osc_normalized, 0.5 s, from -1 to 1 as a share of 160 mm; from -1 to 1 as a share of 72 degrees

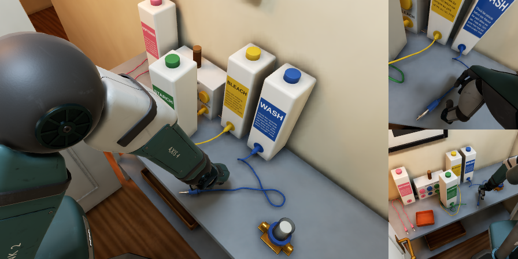R 448 208 62, -27 10 -96, 96 14 -26, 23, tips 16 21 107, 16 73 108, 6 44 74. Base. Camera 334 -94 760, 16 58 -80, 96 -27 -1

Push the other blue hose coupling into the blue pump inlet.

[-0.069, 0.020, -0.017, -0.036, 0.267, -0.360, 0.52, 0.000, 0.000, 0.000, 0.000, 0.000, 0.000, 0.000, 0.000, 0.000, 0.000, 0.000, 0.000]
